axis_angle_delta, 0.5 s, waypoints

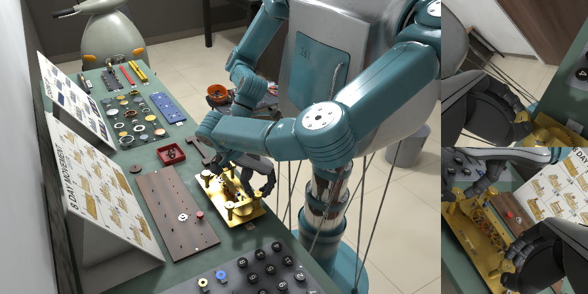R 330 -69 81, -1 0 -100, 95 31 -1, 16, tips 13 31 123, 23 62 125, 7 61 125. L 330 72 81, 0 -1 -100, 93 -38 0, 15, tips 20 -32 124, 24 -63 125, 6 -60 124. Base. Camera 692 641 717, -34 -73 -59, -89 45 -4

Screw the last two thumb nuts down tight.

right position: 0.0 0.1 0.0; rotation: -0.01 -0.01 -1.00 33.7; gripper: 0.1; thumb: 0.7 1.8 -0.6; index: -0.1 -0.8 -0.3; middle: -0.1 -1.1 -0.5
left position: 0.0 0.3 0.1; rotation: 0.01 0.00 -1.00 33.4; gripper: 0.0; thumb: -0.7 -1.8 -0.6; index: -0.2 1.1 -0.3; middle: 0.0 0.5 -0.3
base: 0.0 0.0 0.0
